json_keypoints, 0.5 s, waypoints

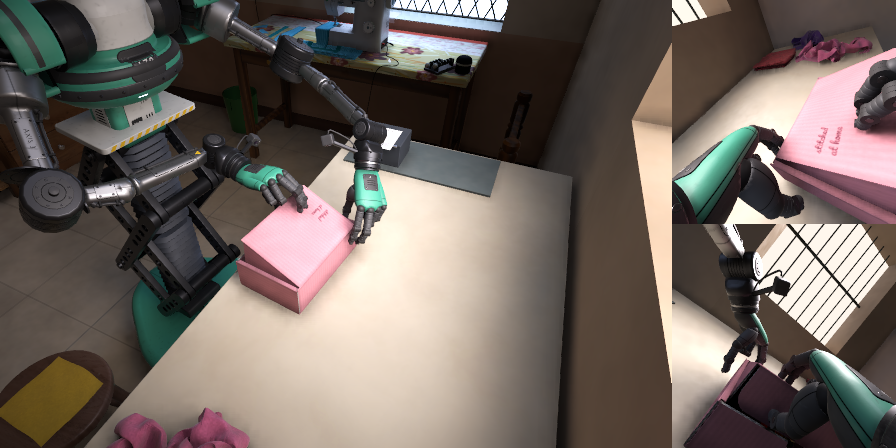R 486 0 110, 62 0 -79, 79 0 62, 43, tips 15 18 124, 24 76 125, 7 76 125, -10 40 62, -21 40 56. L 598 67 54, -21 -22 -95, -73 69 0, 66, tips 15 -6 124, 24 -88 126, 7 -87 125, -10 -40 66, -22 -39 60. Base. Camera 943 -560 697, -39 64 -66, 85 52 0
{"right": {"points": [412.4, 0.7, 204.3, 461.6, 0.3, 90.5, 511.2, 0.3, 129.2], "thumb": [14.9, 18.4, 124.0], "index": [23.9, 76.4, 125.3], "middle": [6.6, 76.2, 125.0], "ring": [-9.8, 40.5, 62.2], "little": [-21.0, 39.7, 56.2]}, "left": {"points": [623.1, 93.5, 168.1, 566.7, 96.7, 53.9, 629.2, 37.9, 53.6], "thumb": [15.0, -6.5, 124.4], "index": [23.9, -87.8, 125.5], "middle": [6.8, -86.9, 125.5], "ring": [-10.1, -39.8, 66.0], "little": [-21.7, -39.2, 59.7]}, "base": [0.0, 0.0, 0.000]}

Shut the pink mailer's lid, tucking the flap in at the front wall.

{"right": {"points": [429.7, 0.2, 211.6, 440.1, -0.4, 87.8, 500.6, -0.3, 109.6], "thumb": [14.9, 18.7, 123.6], "index": [24.0, 77.2, 125.0], "middle": [6.6, 76.7, 124.3], "ring": [-9.9, 40.6, 62.4], "little": [-20.6, 39.7, 56.2]}, "left": {"points": [623.0, 93.3, 167.7, 566.9, 96.2, 53.5, 628.5, 38.1, 53.2], "thumb": [15.1, -6.7, 124.3], "index": [23.9, -86.0, 125.5], "middle": [6.8, -87.1, 125.5], "ring": [-10.2, -39.8, 66.1], "little": [-21.6, -39.6, 58.9]}, "base": [-0.1, -0.2, 0.000]}
